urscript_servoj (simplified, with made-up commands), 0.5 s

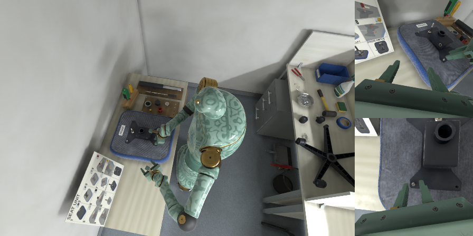R joints 20 2 -51 109 42 -125 -93, 383 2 120, 37 5 -93, 13 -99 0, 28. L joints 79 71 -114 124 26 -19 -128, 420 208 186, 52 -57 -64, -74 -67 -1, 72. Torso joints 394. Base. Camera 256 533 1517, -2 -47 -88, -100 -4 4
right: servoj([0.3415, 0.0351, -0.8855, 1.8947, 0.7274, -2.1819, -1.6242])
right: rq_move(190)
left: servoj([1.3856, 1.2441, -1.9915, 2.1594, 0.4557, -0.3246, -2.2319])
left: rq_move(88)
set_torso([0.394])
set_base([0.000, 0.000, 0.0000])

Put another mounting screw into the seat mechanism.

right: servoj([0.1369, 0.2436, -0.7006, 2.2618, 0.8551, -2.3206, -1.6530])
left: servoj([1.3824, 1.2423, -1.9895, 2.1583, 0.4535, -0.3262, -2.2294])
